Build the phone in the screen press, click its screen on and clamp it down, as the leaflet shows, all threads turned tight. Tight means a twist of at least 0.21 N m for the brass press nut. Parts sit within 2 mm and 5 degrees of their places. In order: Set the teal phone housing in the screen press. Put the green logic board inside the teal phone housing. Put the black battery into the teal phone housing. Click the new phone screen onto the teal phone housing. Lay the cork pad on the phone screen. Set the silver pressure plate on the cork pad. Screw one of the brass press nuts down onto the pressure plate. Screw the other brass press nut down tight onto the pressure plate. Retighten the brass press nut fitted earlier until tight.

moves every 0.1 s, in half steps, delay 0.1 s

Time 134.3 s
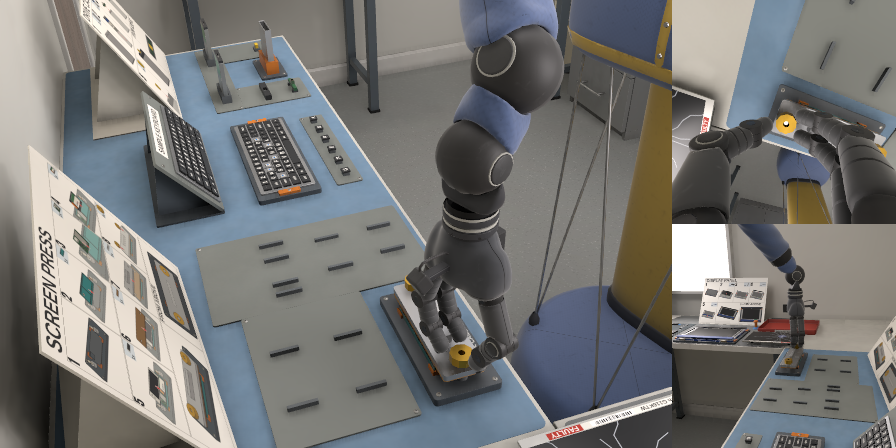C535 R529657410499600500432499573028t500474676i515524678m485524678e540513509

R502498504501420498500e498508499
R502498504501422498500e494510501
R502504504500422500500e497508501
R502506504500420500500e502506497
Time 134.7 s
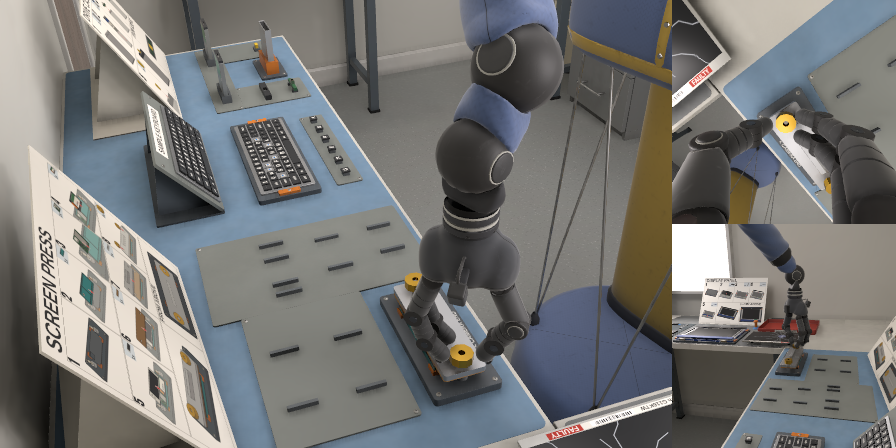C535 R530658410500600500402500522028t500474676i515524678m485524678e540513509

R502506504500422500500e499510497
R502508504500422500500e498514496
R501508506500428500500e498512496
R501502503500454500500
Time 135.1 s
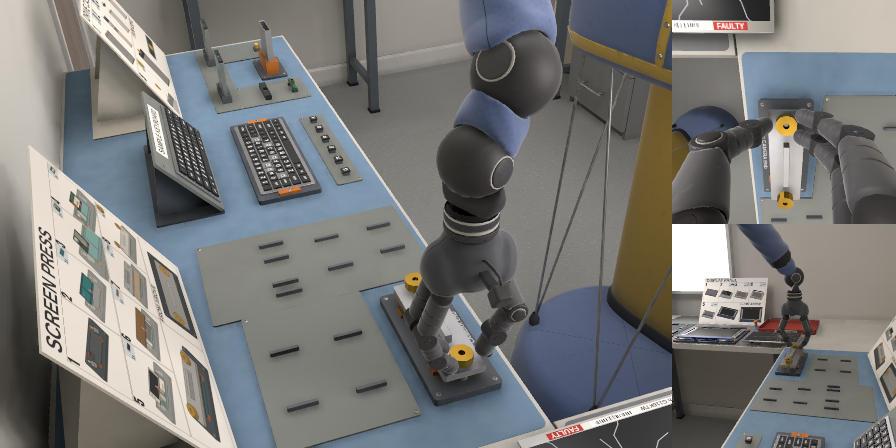C535 R530660411500600500407500463028t500474676i515524678m485524678e540514508

R502498501500484500500
hold
hold
R502498501500502500500t500503500i500496500m500496500
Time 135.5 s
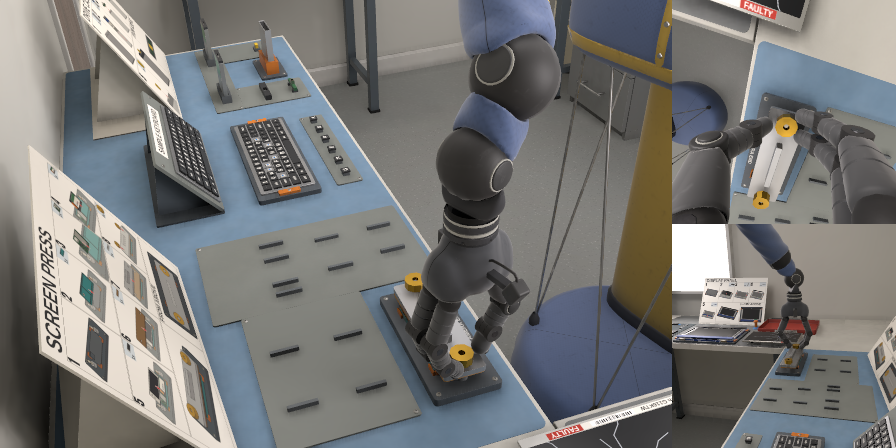C535 R530660411500600500413500451028t500474676i515524678m485524678e540514508

R502498501500504500500t500504500i500495500m500495500
R502498501500506500500t500504500
R502496501500512500500t500501499i500498499m500499499
R504498501500550500500t500507497i500494497m500494497
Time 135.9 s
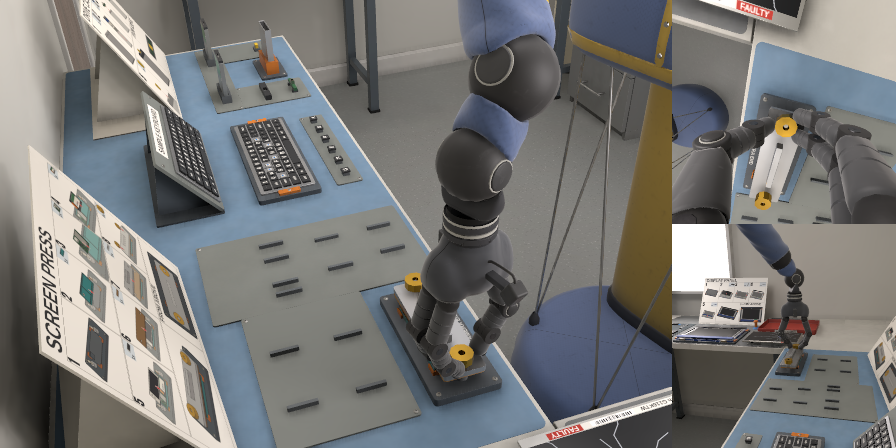C535 R530660411500600500410500456022t500477676i515521678m485522678e540514508

R503498499500590500500t500514495i500489496m500489496
R501498498500606500500t500518493i500485494m500483494
R501496498499612502500t500520491i500483493m500481493
R501496498499612502500i500483494
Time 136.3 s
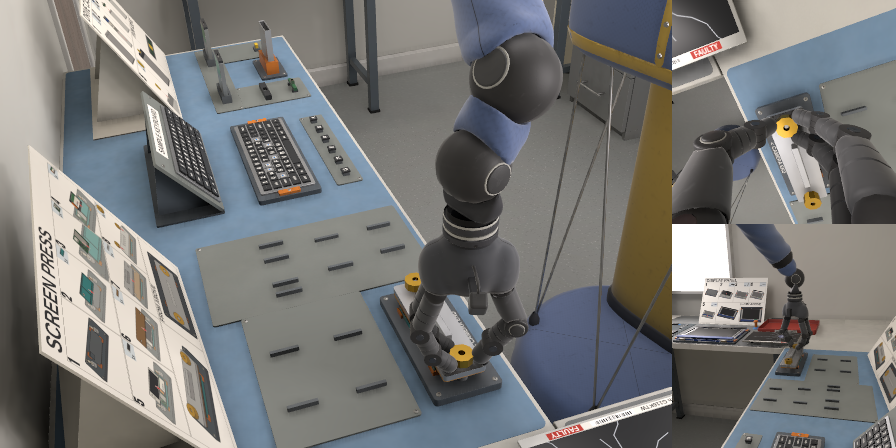C535 R530660410500600500404500529018t500480675i515519677m485520677e532523511

R501496498500610500500t500519492i500484494
R500496500500610500500m500484494
R500498500500612500500t500518493i500485495
R500498500500610500500t500517493i500486495
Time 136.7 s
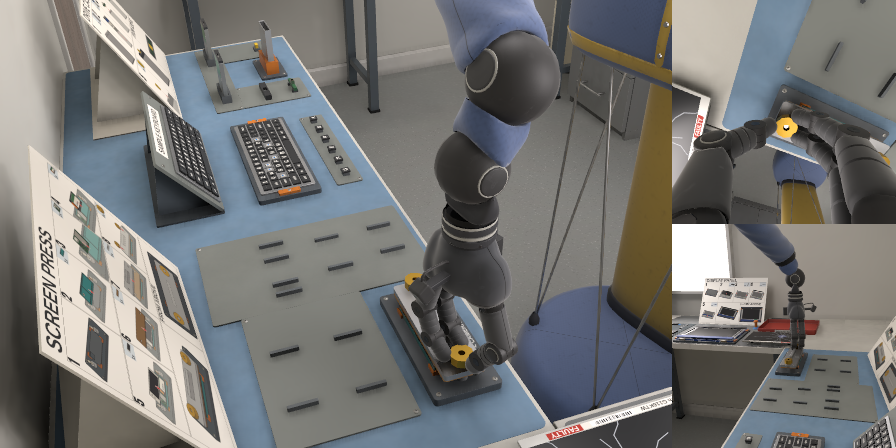C535 R529660410500600500458500591017t500480675i515519677m485520677e526533513

R500496500500608500500
R500496500499604502500t500516493i500487495m500485495
R500496500499604502500t500516494m500486495
R499498502500604500500i500488496
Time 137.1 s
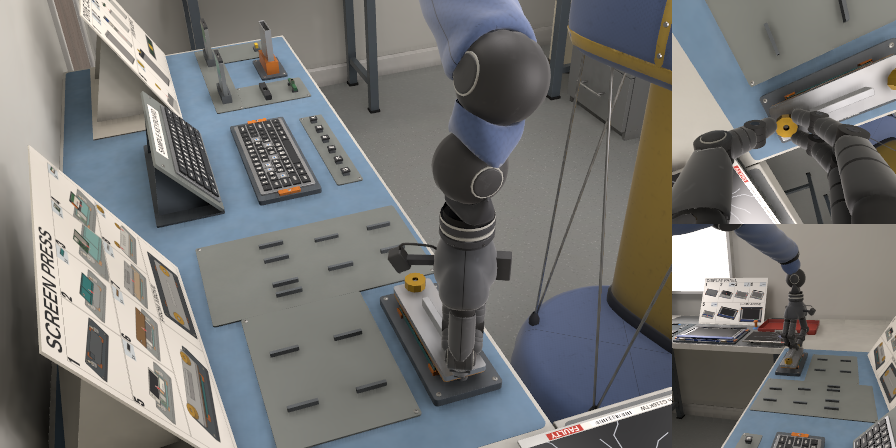C535 R528660410500600500537500593018t500479675i515518677m485520677e521543515

R499498502500604500500t500515494
R501496503500600500500
R501498503500600500500t500514494m500486495
R501498503502600501500
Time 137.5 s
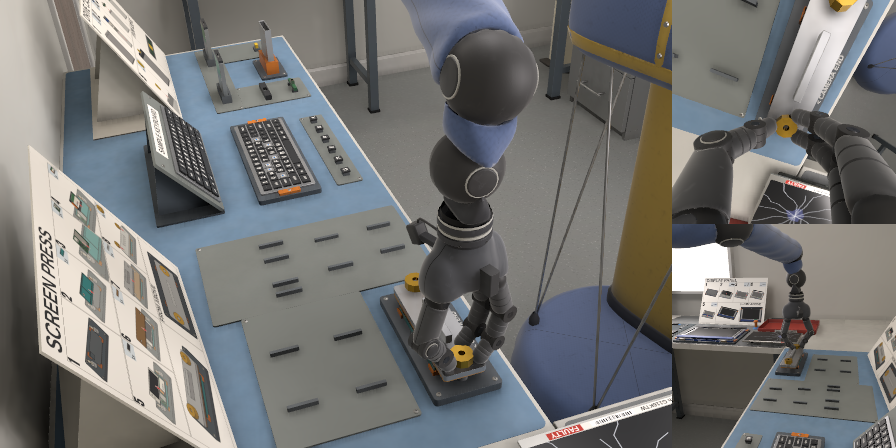C535 R528661410500600500592500540018t500479675i515519678m485520677e519552516

R501496503502598501500t500513495i500489496m500487496
R501496503499596502500
R502498504499596502500e496524502
R502498504500594500500
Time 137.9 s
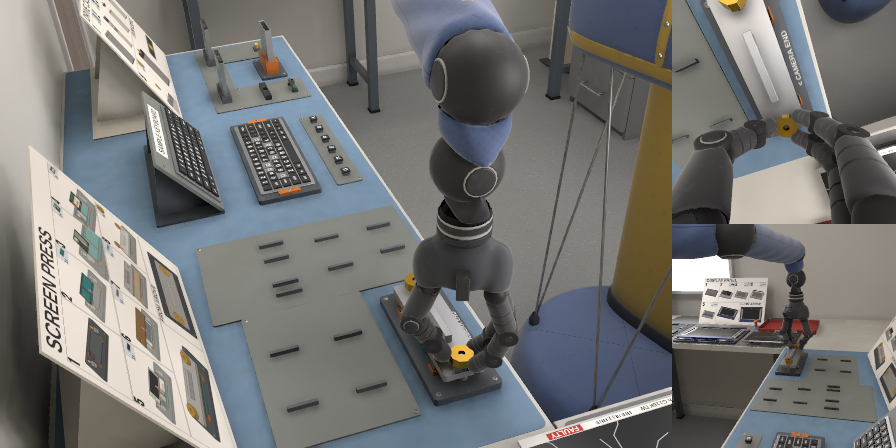C535 R528661411500600500595500468018t500479675i515519678m485520678e517558517

R503496502500594500500
R502498504502592501500
R503498502502590501500t500512496i500490497m500488496
R503498502499592502500
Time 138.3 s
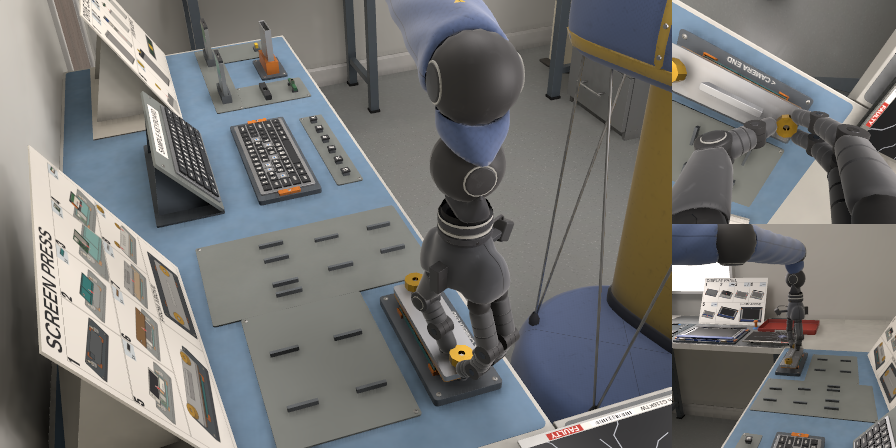C535 R528661411500600500551500414018t500479675i515519678m485520678e517561517

R503498502499592502500i500491497
R503498502500592500500t500511496m500489496e504486493
R503498502500594500500t500508497i500493497m500491497
R503498502500592500500
